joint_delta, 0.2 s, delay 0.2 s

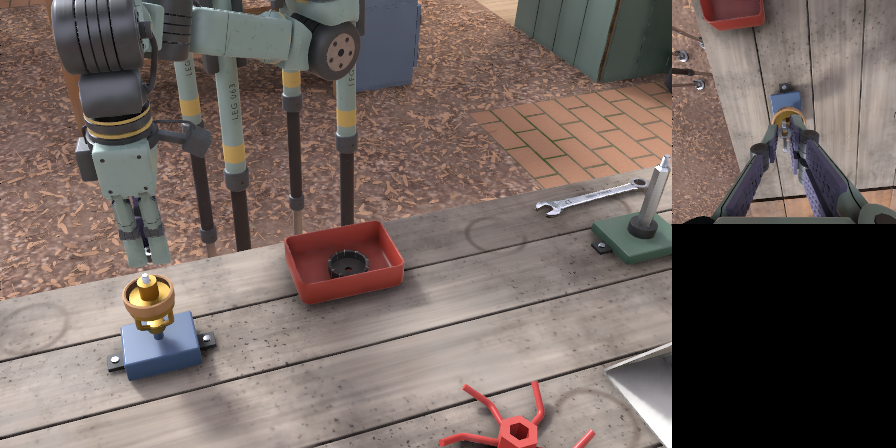R joints 81 110 -81 56 -77 109 -88, 621 -474 170, 0 1 -100, 92 -38 0, 14. Torso joints 605. Camera 1230 -616 648, -67 43 -61, 54 84 0

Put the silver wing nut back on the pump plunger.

R496490490488487487481486
